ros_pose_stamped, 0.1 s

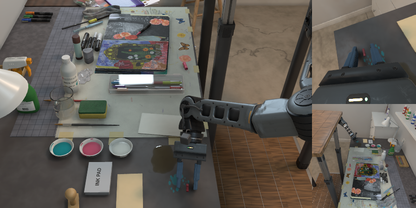R 631 -427 766, 73 -11 -67, -15 -99 0, 38. Camera 1245 -527 1643, -74 1 -67, 1 100 0
pose: {position: {x: 0.6308, y: -0.4272, z: 0.7657}, orientation: {x: 0.912, y: -0.069, z: 0.402, w: 0.028}}
gripper: {position: 0.0380}

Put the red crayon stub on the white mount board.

pose: {position: {x: 0.6316, y: -0.4266, z: 0.7659}, orientation: {x: 0.912, y: -0.069, z: 0.402, w: 0.028}}
gripper: {position: 0.0000}
